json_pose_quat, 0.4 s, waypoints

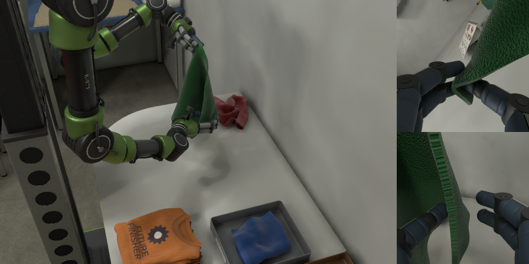R 470 34 183, 90 39 -17, 39 -92 0, 30, tips 0 -24 146, 12 23 146, -12 23 147. L 436 100 437, 9 -99 -8, 82 12 -56, 0, tips 0 5 141, 12 -7 144, -12 -6 144. Base. Camera 61 -1103 1152, 23 72 -65, 95 -30 0
{"right": {"position": [0.470, 0.034, 0.183], "rotation": [0.129, -0.751, -0.155, -0.629], "gripper": 0.030, "thumb": [0.000, -0.024, 0.146], "index": [0.012, 0.023, 0.146], "middle": [-0.012, 0.023, 0.147]}, "left": {"position": [0.436, 0.100, 0.437], "rotation": [0.341, 0.315, 0.666, -0.585], "gripper": 0.000, "thumb": [0.000, 0.005, 0.141], "index": [0.012, -0.007, 0.144], "middle": [-0.012, -0.006, 0.144]}, "base": [0.000, 0.000, 0.000]}

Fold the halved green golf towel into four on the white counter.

{"right": {"middle": [-0.012, 0.022, 0.146]}, "left": {"position": [0.436, 0.101, 0.437], "thumb": [0.000, -0.016, 0.128], "index": [0.012, 0.012, 0.134], "middle": [-0.012, 0.010, 0.135]}}
